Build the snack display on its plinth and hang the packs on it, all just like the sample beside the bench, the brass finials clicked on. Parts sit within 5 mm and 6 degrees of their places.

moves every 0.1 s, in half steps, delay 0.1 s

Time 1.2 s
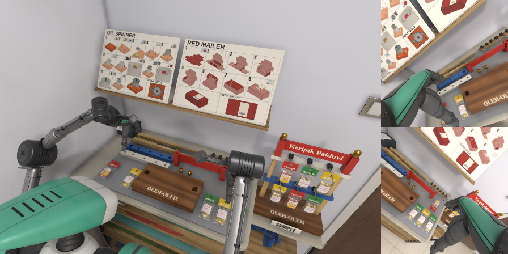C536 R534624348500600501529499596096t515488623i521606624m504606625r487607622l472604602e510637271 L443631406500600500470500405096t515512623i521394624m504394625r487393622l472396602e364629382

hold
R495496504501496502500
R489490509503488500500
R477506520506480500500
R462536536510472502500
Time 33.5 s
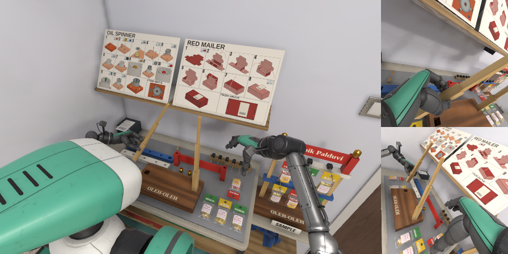C536 R544624375480597514469480593096t515488623i521606624m504606625r487607622l472604602e559612268 L444661429583542463460499408018t515472624i523439625m507438625r490457556l478458551e362693364

L510506472484498466500
L511516482484498466500
L513522491487500467500
L511522498489500475500
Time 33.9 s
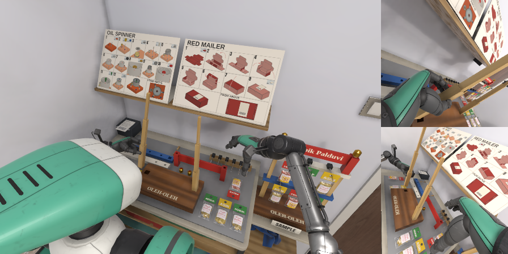C536 R544624375480597514469480593096t515488623i521606624m504606625r487607622l472604602e559612268 L446661423591515461461499408018t515472624i523439625m507438625r490457556l478458551e368701352

L507520502491500484500
L503512500495500491500
Lt505472490i498516494
L500498500
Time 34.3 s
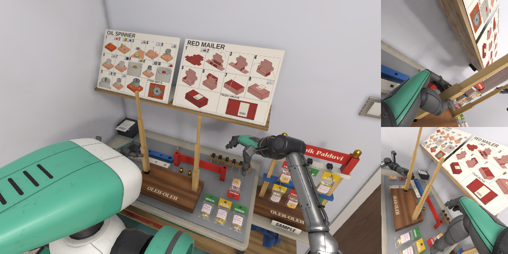C536 R544624375480597514469480593096t515488623i521606624m504606625r487607622l472604602e559612268 L448665423592500461461498408018t515472624i523439625m507438625r490457556l478458551e373704346

hold
hold
L497500500499498498500
L496502501497498497500
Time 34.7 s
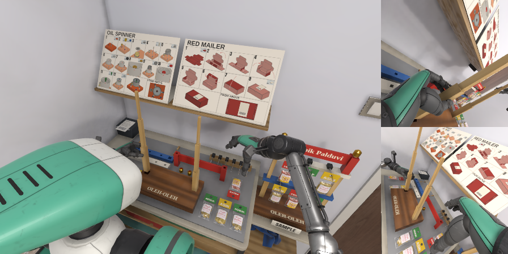C536 R544624375480597514469480593096t515488623i521606624m504606625r487607622l472604602e559612268 L448665423592500461461498408018t515472624i524439625m507438625r490457556l478458551e373704346

L496506501
L497508500499500498500
L500508500
L502510499
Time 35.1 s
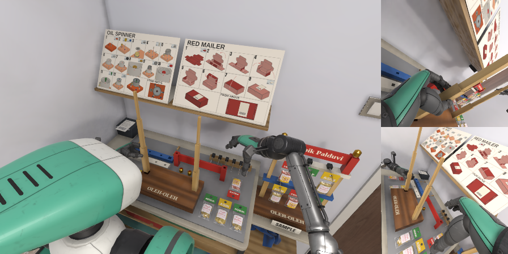C536 R544624375480597514469480593096t515488623i521606624m504606625r487607622l472604602e559612268 L447666423592498462462497408018t515472624i524439625m507438625r490457556l478458551e374704345

L502510499
L500510500
L500508500
L499508498
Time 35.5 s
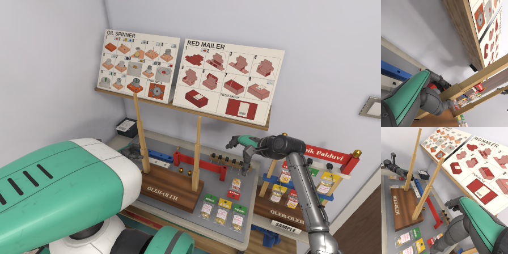C536 R544624375480597514469480593096t515488623i521606624m504606625r487607622l472604602e559612268 L447668423592497462462497408018t515472624i524439625m507438625r490457556l478458551e374704344

hold
Lt505471489i496517493m499510496
L500500500
hold
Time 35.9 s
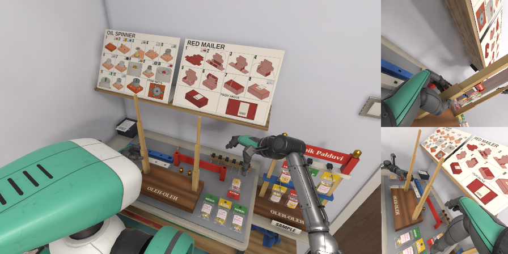C536 R544624375480597514469480593096t515488623i521606624m504606625r487607622l472604602e559612268 L447669423592497462462497408018t515472624i524439625m507438625r490457556l478458551e374704343

L500500500
L500508500
L500518500
L500524500
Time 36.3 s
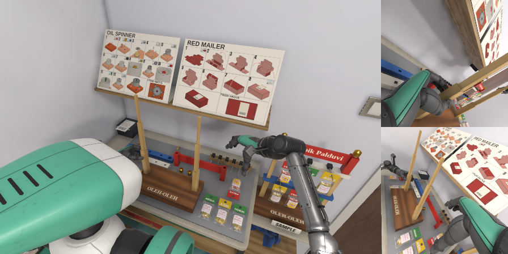C536 R544624375480597514469480593096t515488623i521606624m504606625r487607622l472604602e559612268 L447670423592497462462498408018t515472624i523439625m506438625r490457556l478458551e374704343

L500526500
L499524498
L499520498
L500512500
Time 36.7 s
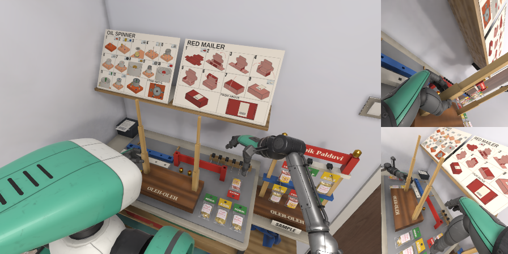C536 R544624375480597514469480593096t515488623i521606624m504606625r487607622l472604602e559612268 L447676423592497462462497408018t515472624i523439625m506438625r490457556l478458551e375705341

hold
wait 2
Lt502485496i499509497m500505498
Lt499500500i500501500m500501500
Lt500501500i500499500m500499500
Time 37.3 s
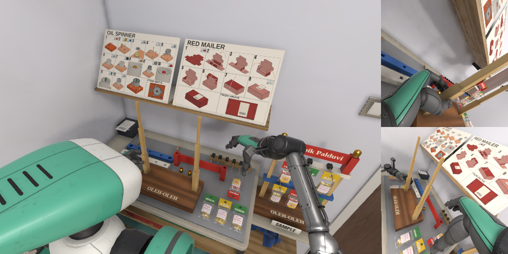C536 R544624375480597514469480593096t515488623i521606624m504606625r487607622l472604602e559612268 L447677423592497462462498408019t516472624i523438626m506438625r490457556l478458551e375705341

Lt500501500i500498500m500498500
Lt500501500i500498500m500498500
Lt500502500i500497500m500497500
Lt500504500i500494500m500495500r500502504l501502502
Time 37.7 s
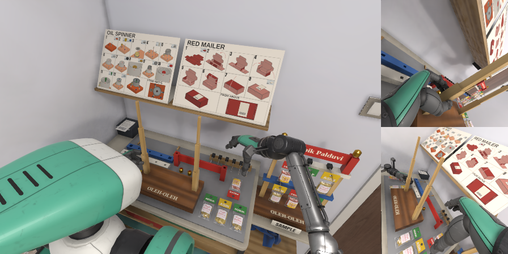C536 R544624375480597514469480593096t515488623i521606624m504606625r487607622l472604602e559612268 L447677423592497462462497408024t516474625i523436626m507435625r490457556l478458551e375705341

Lt500502500r500501503l501503503
Lm500497500r500502507l500501504
Li501499500l500501503
Lr500500504
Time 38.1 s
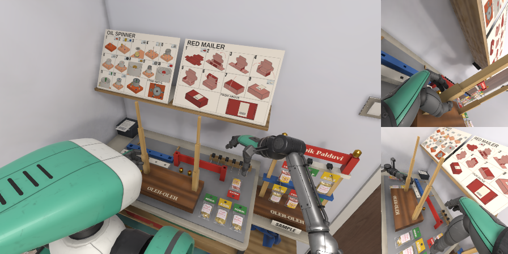C536 R544624375480597514469480593096t515488623i521606624m504606625r487607622l472604602e559612268 L447677423592497462462497408031t515477625i523430626m507431625r490459561l478461555e375705341

Lr500500502l500500502
Lr500500502l501500502
hold
Lr500500502l501500502
Ll500500502
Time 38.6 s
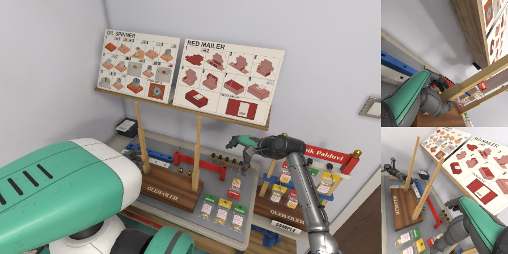C536 R544624375480597514469480593096t515488623i521606624m504606625r487607622l472604602e559612268 L447677423592497462462497408031t515477625i524430626m507430625r490459565l479461558e375705341

hold
hold
R500486484505500503500 L480500507t500502500i500497500m500497500
R498470467510500505500 L458500516501500502500
R496454447513500502500 L449498521503500503500
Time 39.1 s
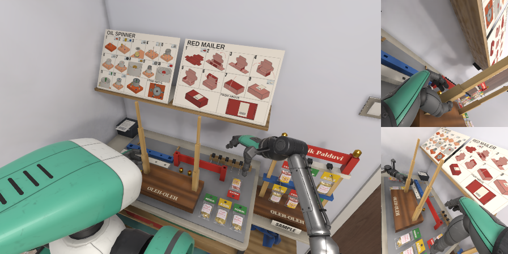C536 R544622373478596517469477592096t515488623i521606624m504606625r487607622l472604602e559614267 L444677424592498462462497408034t515478625i524429626m507429625r490459566l479461559e374705341

R495446433514502498500 L449496524505502506500
R490458440512504495500 L464488523513502515500
R489478457509504495500 L484478522521502524500
R493492477505502496500 L498470523525502529500
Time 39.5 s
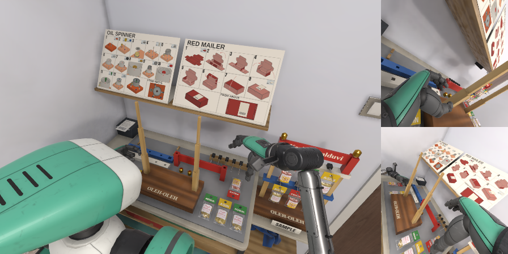C536 R542613361480594527471468590096t515488623i521606624m504606625r487607622l472604602e562633267 L435676429592508461461501408036t515479625i524428626m507428625r490459566l479461559e369703346

L503468521526502530500
L506468522525502531500
L507466520524502530500
L509466519525502529500
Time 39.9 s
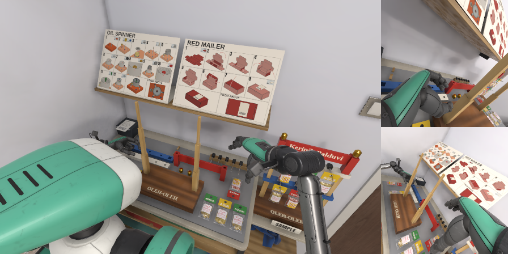C536 R542613359481594528471467590096t515488623i521606624m504606625r487607622l472604602e562638269 L436670434586536464458509410036t515479625i524428626m507428625r490459566l479461559e363697357

L511466519525502529500
L511468519525502529500
L509470516524502527500
L506478510518502521500
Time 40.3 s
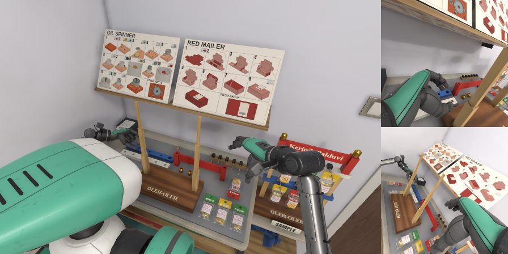C536 R542613359481594528471468590096t515488623i521606624m504606625r487607622l472604602e562638269 L438664438575559471453516413036t515479625i524427626m507428625r490459566l479461559e360689368

L504488507513500515500
L503494503507500508500
hold
hold
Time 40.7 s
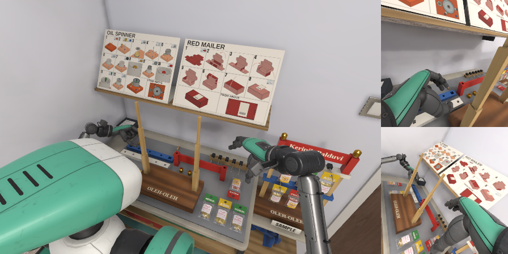C536 R542613359481594528471468590096t515488623i521606624m504606625r487607622l472604602e562637269 L438662440569568475451518415036t515479625i524427626m507428625r490459566l479461559e358685373

hold
B500498505
B500493518
B499485536
B499479550
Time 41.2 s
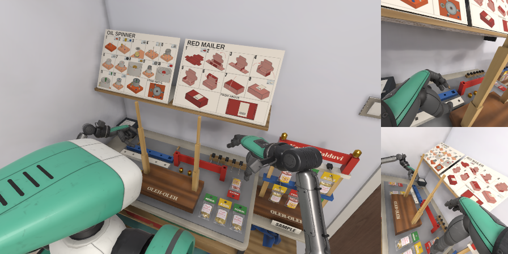C536 R541612362481594527468468589096t515488623i521606624m504606625r487607622l472604602e564638271 L435662439570568478454518413036t515479625i524427626m507428625r490459566l479461559e358685371

B499476558
R503500497 B499476559
B498479553
B499484539
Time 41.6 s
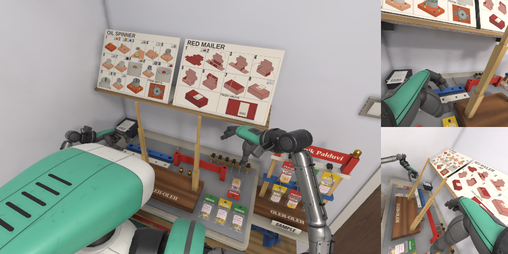C536 R539613375476594523453467582096t515488623i521606624m504606625r487607622l472604602e576637289 L421662433572568490470518406036t515479625i524427626m507428625r490459566l479461559e356685353

B500492521
L497500500
hold
hold
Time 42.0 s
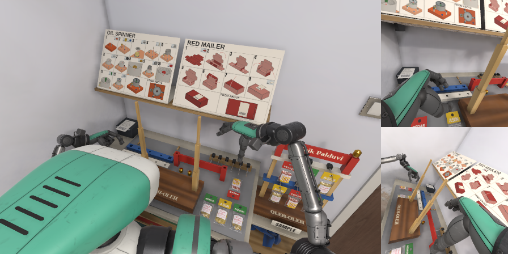C536 R537613379475594522449468579096t515488623i521606624m504606625r487607622l472604602e580637298 L416662430573568494475518405036t515479625i524427626m507428625r490459566l479461559e356685345

hold
hold
hold
hold
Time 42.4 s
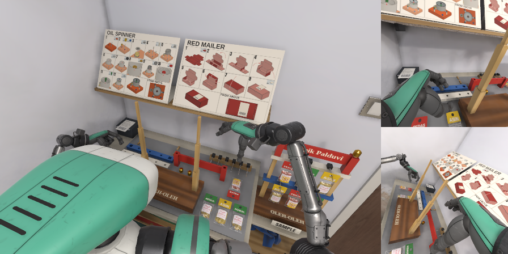C536 R537613379475594522449467579096t515488623i521606624m504606625r487607622l472604602e580638297 L416662430573568494475518405036t515479625i524427626m507428625r490459566l479461559e356685345

hold
hold
L505502503
L516508512498502501500
